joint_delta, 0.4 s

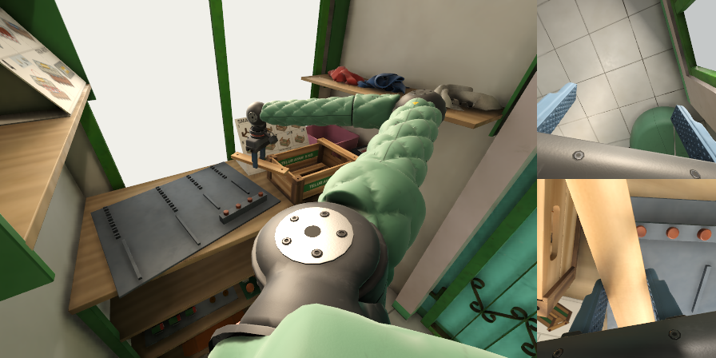R joints 77 114 -87 106 93 -80 7, 378 -856 183, 0 0 -100, 25 97 0, 43. L joints -16 77 -3 137 58 -91 60, 457 466 52, 6 16 -98, 25 -96 -15, 110. Torso joints 703. Base. Head -72 34. Camera 82 -86 661, 26 -78 -56, -95 -31 0

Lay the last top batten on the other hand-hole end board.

R497550486521504514668490 L502499498500500499500500 B500500500
